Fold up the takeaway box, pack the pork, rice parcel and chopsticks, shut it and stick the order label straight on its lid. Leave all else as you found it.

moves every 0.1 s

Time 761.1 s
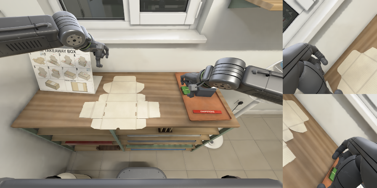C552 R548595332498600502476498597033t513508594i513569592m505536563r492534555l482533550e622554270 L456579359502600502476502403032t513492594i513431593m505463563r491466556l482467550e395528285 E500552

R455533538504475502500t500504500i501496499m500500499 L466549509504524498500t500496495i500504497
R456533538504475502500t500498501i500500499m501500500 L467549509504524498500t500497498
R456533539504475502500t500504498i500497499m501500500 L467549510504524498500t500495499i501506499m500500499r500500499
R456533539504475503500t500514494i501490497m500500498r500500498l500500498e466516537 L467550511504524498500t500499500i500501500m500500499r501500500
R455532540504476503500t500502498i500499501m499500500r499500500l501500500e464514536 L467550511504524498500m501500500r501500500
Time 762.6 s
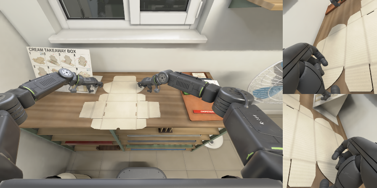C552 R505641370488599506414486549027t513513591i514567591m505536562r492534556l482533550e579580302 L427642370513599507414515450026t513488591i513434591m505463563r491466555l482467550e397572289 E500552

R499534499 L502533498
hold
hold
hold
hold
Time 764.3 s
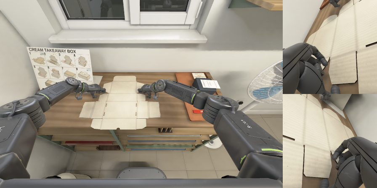C552 R505656369488599507414486550027t513513591i514567591m505536562r492534556l482533550e572588300 L428656369513599507414514450026t513488591i513434591m505463563r491466555l482467550e405581291 E500552

L501512498
R501504498
hold
hold
hold
R499499498 L503499498
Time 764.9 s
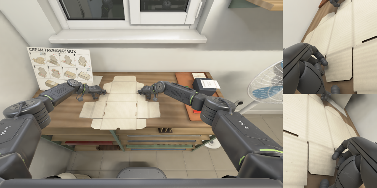C552 R505658369488599507414486550027t513513591i514567591m505536562r492534556l482533550e570590300 L428658369512599507414514450026t513488591i513434591m505463563r491466555l482467550e407584292 E500552

R496499498 L505499498
R492499498 L509499498
R490499499 L512498498
R491499499
hold
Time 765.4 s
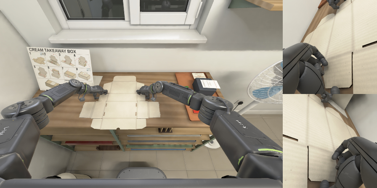C552 R503658370488599507414486550028t512511591i514567591m505536562r492534556l482533550e569590300 L431658369512599507414514450028t512489591i513434591m505463563r491466555l482467550e406583291 E500552

L505499499
Lt502498499
Rt502502499
Lt503497499
R500500498500500500500t503503499 L505499498
R508499493499500498500 L513499494498500502500t504496498
R517499488498500497500t504503499 L522500489497500504500
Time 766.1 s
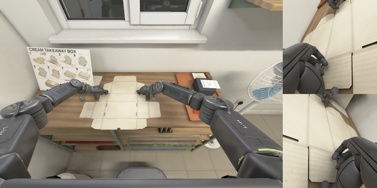C552 R504658369490599506414488549028t511511591i514567591m505536562r492534556l482533550e569590300 L432658368511599506414513450028t512489591i513434591m505463563r491466555l482467550e406583291 E500552

R524499483498500497500 L530499485
R527499481498500498500t504503499 L534498482499500503500t504496498
R528499480 L535498481
R529499480t504504498 L535498480t504496498
R529499480t505504498e530494489 L535499480t505496498
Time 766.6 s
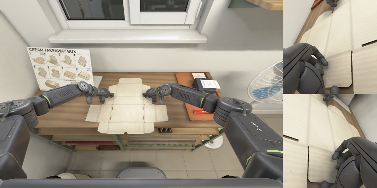C552 R515658362493600505414491549028t512511591i514567591m505536562r492534556l482533550e581588297 L443658362507600505414508450026t512488591i513434591m505463563r491466555l482467550e401580289 E500552

R529499481t505505498 L535499481
R528499481 L536498481
R528499480t505505497 L535499481
R528499480 L535498481
R528499480 L535498481
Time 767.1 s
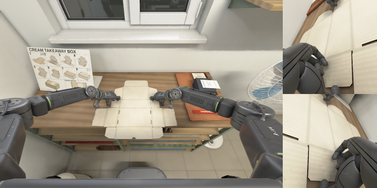C552 R528658355493600505413491549027t513512591i514567591m505536562r492534556l482533550e593586292 L455659355507600505414508450027t513488591i513434591m505463563r491466555l482467550e399577289 E500552

R527498481 L536499481e507488512
R526499481t504504497 L534499482t505497497
R518499486 L526499486
R509499491500501500500
L510498496
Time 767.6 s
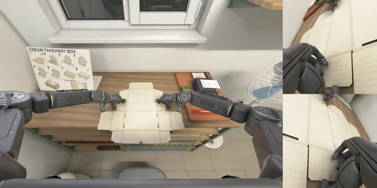C552 R537658350493600505414491550027t513512591i514567591m505536562r492534556l482533550e601584285 L464658350507600505413509451027t513488591i513434591m505463563r491466555l482467550e401573292 E500552

hold
Lt505496497
Rt505504496
R496497499500500501500t504501497i499503500 L503497499
R502489498501500503500t505496504i499508507 L498489498501500497500t505496496
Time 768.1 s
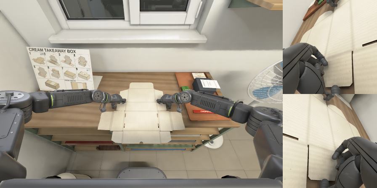C552 R537658350493600505414491549028t513512591i513568592m505536562r492534556l482533550e602584285 L464658350507600505413509451026t514488591i513434591m505463563r491466555l482467550e401572293 E500552

R505480497503500505500t504490512i499513513 L491480496503499495500
R494473492503498503500t502484513i500515512 L485473484505495494500
R478472487503495500500t500484508i501512505e504486504 L481471471506490493500t499502500
R463478483502492498500t498488502i501507500e495488512 L482477459506487493500t496504502e482443495
R456485482502491497500t496494499 L483484454505486492500t495505502e490444500
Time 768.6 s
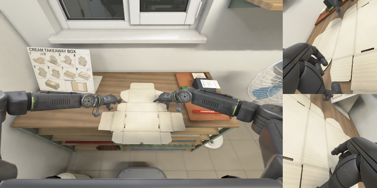C552 R531649347491599508411488544059t516491604i513588604m505536562r492534556l482533550e605580285 L459649342515598513420520444024t516485589i513434591m505463563r491466555l482467550e393563288 E500552

R452491481502491497500 L480490452505484493500e487461491
R446494479502490496500 L477492448506482493500e474486470
R439494476503488495500t499499500 L476493442507480493500e462507448
R433494473503487495500 L476493437508479492500e458521431
R431493473503487495500 L476496437508479492500e462527424
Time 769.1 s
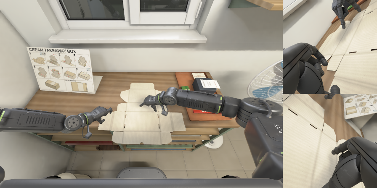C552 R508647338495599510405493530061t512489603i513589604m505536562r492534556l482533550e596581292 L451645321521594527439534429026t513488590i513434591m505463563r491466555l482467550e382557275 E500552

R431493473503487495500 L478506444507481493500e475529436
R432494474503487495500 L481518455506484495500e487528456
R433497474503487495500 L487531472504490497500e499529481
R438502476503488495500 L493538489e506530498
R454512481502491496500 L498535504501498499500e509527507
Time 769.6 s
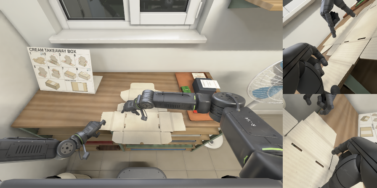C552 R482646329501599513401499513061t512490603i513589604m505536562r492534556l482533550e576585301 L445655308521591536454542422027t513488590i513434591m505463563r491466555l482467550e377568259 E500552

R472522488502494498500 L500526513
R487529493 L501514512
R496530496
R500522498
hold
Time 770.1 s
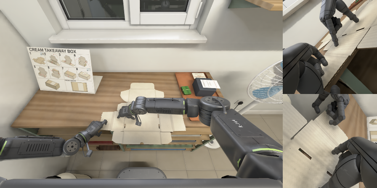C552 R477656326501599514400500509061t512489603i513589604m505536562r492534556l482533550e568590301 L445660312522591537454543422027t513488590i513434591m505463563r491466555l482467550e379573262 E500552

hold
R501503499
hold
hold
Rt502501500
hold
